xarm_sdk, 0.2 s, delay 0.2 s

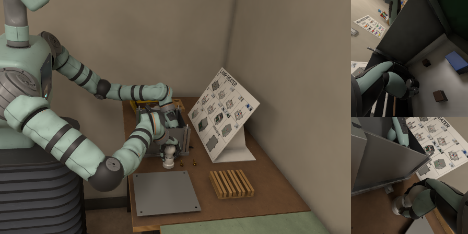R 506 -68 40, 0 0 -100, 92 38 0, 29, tips 13 18 104, 21 58 106, 5 60 105. L 553 98 24, 9 4 -99, -35 94 0, 15, tips 13 -25 104, 20 -54 104, 5 -52 105. Base. Camera 287 -994 708, 22 86 -46, 98 -20 8
right.set_servo_cartesian([506.2, -68.0, 40.1, -180.0, 0.0, 112.4])
right.set_gripper_position(302)
right.move_thumb(12.7, 17.8, 104.3)
right.move_index(20.7, 58.4, 105.5)
right.move_middle(4.8, 59.7, 105.0)
left.set_servo_cartesian([553.2, 98.1, 24.0, 179.9, 5.8, -159.3])
left.set_gripper_position(158)
left.move_thumb(12.8, -25.3, 104.0)
left.move_index(20.3, -53.7, 104.4)
left.move_middle(5.3, -52.2, 105.3)
base.move(0.0, 0.0, 0.0)

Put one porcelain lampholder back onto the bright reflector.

right.set_servo_cartesian([506.0, -68.4, 57.9, -180.0, -0.1, 112.4])
right.set_gripper_position(144)
right.move_thumb(14.7, 38.7, 99.0)
right.move_index(19.1, 46.9, 102.9)
right.move_middle(4.5, 49.5, 101.9)
left.set_servo_cartesian([551.6, 97.7, 25.6, 179.8, 5.6, -159.3])
left.set_gripper_position(5)
left.move_thumb(16.5, -44.5, 97.0)
left.move_index(18.4, -43.1, 100.9)
left.move_middle(4.4, -42.7, 100.9)
